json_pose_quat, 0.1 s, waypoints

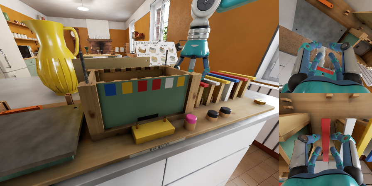R 459 -312 106, 1 0 -100, -68 -73 -1, 42, tips 0 -28 123, 27 0 123, 0 28 123, -27 0 124. L 409 168 259, 1 0 -100, 97 -22 1, 30, tips 0 22 123, 22 0 123, 0 -22 123, -22 0 123. Base. Head -17 24. Camera 165 -27 208, 87 -27 -41, -30 -96 0
{"right": {"position": [0.459, -0.312, 0.106], "rotation": [0.002, -0.930, 0.367, -0.003], "gripper": 0.042, "thumb": [0.000, -0.028, 0.123], "index": [0.027, 0.000, 0.123], "middle": [0.000, 0.028, 0.123], "ring": [-0.027, 0.000, 0.124]}, "left": {"position": [0.409, 0.168, 0.259], "rotation": [0.001, 0.782, 0.623, 0.005], "gripper": 0.030, "thumb": [0.000, 0.022, 0.123], "index": [0.022, 0.000, 0.123], "middle": [0.000, -0.022, 0.123], "ring": [-0.022, 0.000, 0.123]}, "base": [0.000, 0.000, 0.000], "head": [-0.300, 0.419]}

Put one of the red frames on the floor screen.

{"right": {"rotation": [-0.002, -0.931, 0.364, -0.002], "gripper": 0.041, "thumb": [0.000, -0.026, 0.123], "index": [0.025, 0.000, 0.123], "middle": [0.000, 0.025, 0.123], "ring": [-0.025, 0.000, 0.124]}, "left": {"position": [0.409, 0.167, 0.260], "index": [0.023, 0.000, 0.123], "middle": [0.000, -0.023, 0.123]}, "base": [0.000, 0.000, 0.001], "head": [-0.298, 0.419]}
